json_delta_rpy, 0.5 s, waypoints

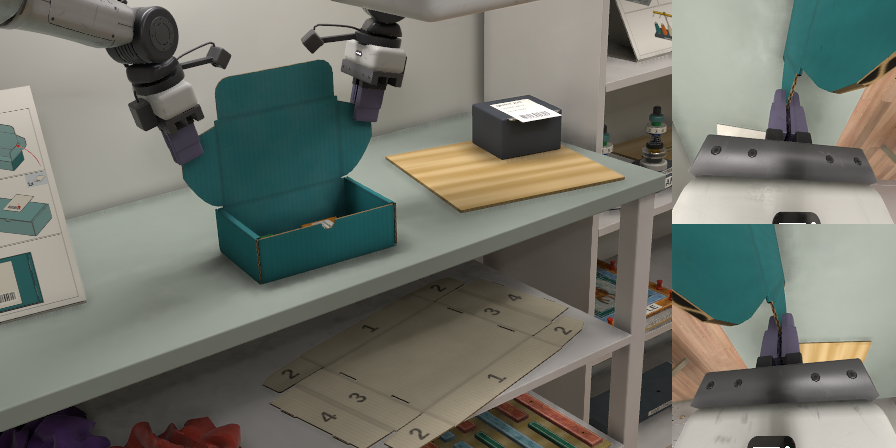R 442 -148 163, 3 25 -97, 99 -12 0, 2. L 466 136 164, -1 -26 -97, -100 4 0, 2. Base. Camera -766 697 603, 77 -50 -39, -56 -83 -5

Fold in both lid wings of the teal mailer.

{"right": {"position": {"x": -20.8, "y": 6.3, "z": -0.3}, "rotation": {"roll": 0.9, "pitch": -1.5, "yaw": -22.1}, "grip": 0.00}, "left": {"position": {"x": -21.4, "y": -2.8, "z": -1.3}, "rotation": {"roll": -1.0, "pitch": -1.4, "yaw": 22.1}, "grip": 0.00}, "base": {"forward": 0.0, "left": 0.1, "turn_left": 0.0}}
